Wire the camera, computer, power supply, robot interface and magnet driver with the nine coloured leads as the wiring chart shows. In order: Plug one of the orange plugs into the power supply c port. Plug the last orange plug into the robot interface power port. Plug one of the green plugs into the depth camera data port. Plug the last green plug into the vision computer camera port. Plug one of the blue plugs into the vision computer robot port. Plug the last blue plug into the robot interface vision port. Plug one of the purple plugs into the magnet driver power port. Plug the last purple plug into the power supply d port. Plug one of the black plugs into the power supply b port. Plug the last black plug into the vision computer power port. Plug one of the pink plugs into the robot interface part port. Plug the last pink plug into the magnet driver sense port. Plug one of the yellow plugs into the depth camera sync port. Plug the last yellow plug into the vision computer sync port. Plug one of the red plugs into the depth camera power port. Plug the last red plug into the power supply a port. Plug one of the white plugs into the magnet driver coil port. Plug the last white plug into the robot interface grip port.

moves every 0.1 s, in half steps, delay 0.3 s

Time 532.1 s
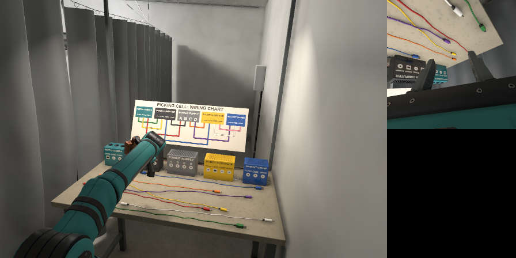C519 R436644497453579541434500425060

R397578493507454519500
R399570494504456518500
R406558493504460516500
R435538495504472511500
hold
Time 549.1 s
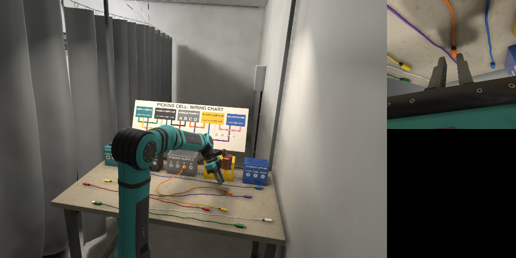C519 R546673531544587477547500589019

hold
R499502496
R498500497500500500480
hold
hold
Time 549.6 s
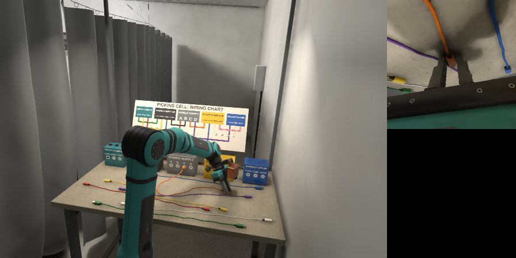C519 R553683529541586471556501583019

hold
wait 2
R500480500500492500500
R498462501500484500500
R498450504502472499500
R496450505502462499500
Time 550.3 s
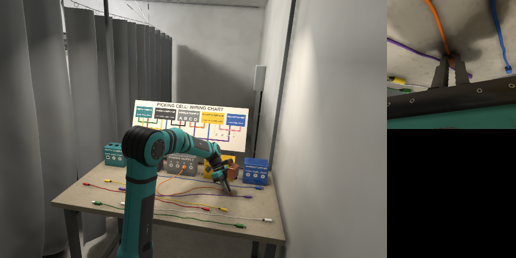C519 R553683529541586471556501583012

R492454507502456499500
R490458507500452500500
R487460510500452500500
R483462512500450500500
R480462511502452499500
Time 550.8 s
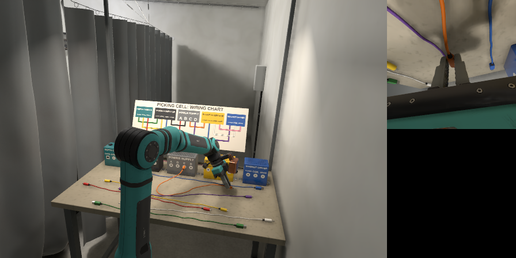C519 R553674530547587482536500593012

R476464513502452500500
R473466513502452500500
R471470516500452500500
R468474517500452500500
R464478517500452500500
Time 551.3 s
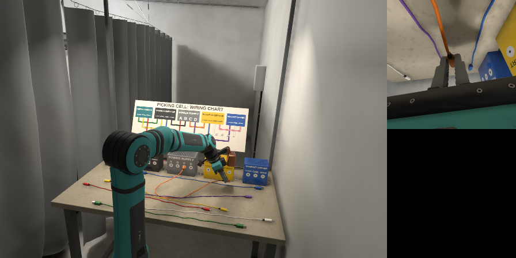C519 R549667533550587499502501600012

R463482518502452500500
R461486518502450500500
R459492519502450501500
R459496518502452501500
R458500518502452501500
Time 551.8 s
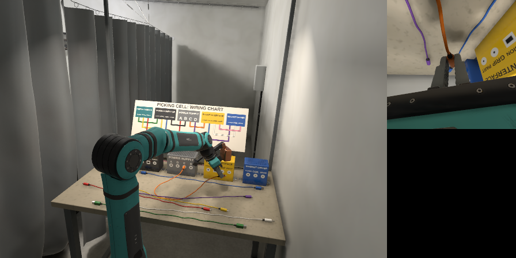C519 R543663536548587516467501595012

R458504518500452500500
R457506518500452500500
R457506517502452501500
R460510518502452501500
R465514521501450501500
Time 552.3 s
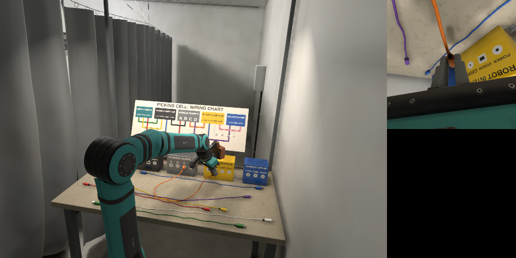C519 R534663541539587531437501578012

R471516528500450500500
R477516532500452500500
R485514536501452502500
R491514537501452502500
R498514538501458502500
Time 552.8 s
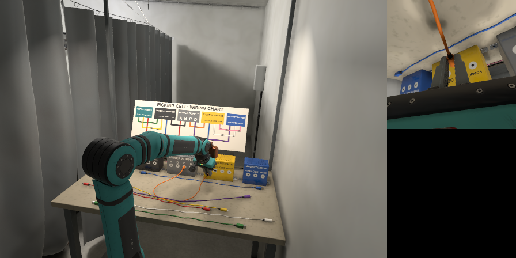C519 R527666546526587543414501551012

R502514538500466500500
R503508529500478500500
hold
R499498504
hold
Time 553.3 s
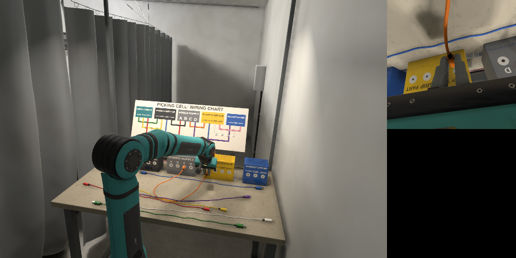C519 R526669554512587548403500523012

hold
R500498508
R500498518
R501498524
R503498524
R502498520
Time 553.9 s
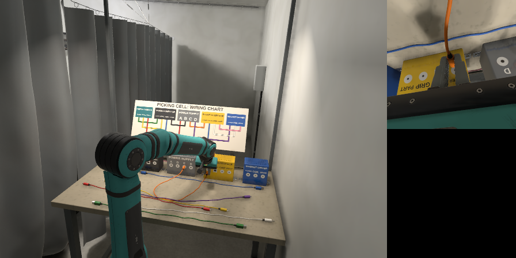C519 R526670555510587549402500520012

R502496518502500500500
R501496514
R503496514
R503496516
R504496518
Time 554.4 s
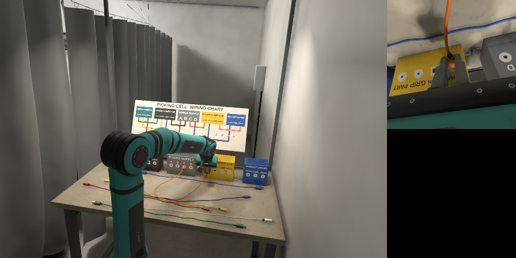C519 R527670560510587548402500520012

R502496518
R500496510
R499496506
R498496500
R497496496
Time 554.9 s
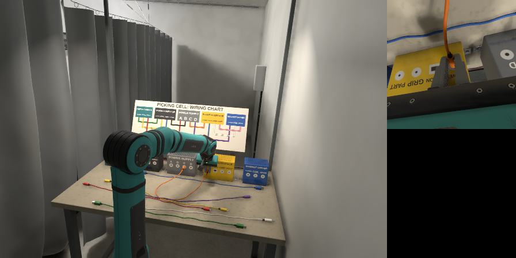C519 R527670562510587547402500520012

R497496495
R497496495
R497496495
hold
hold
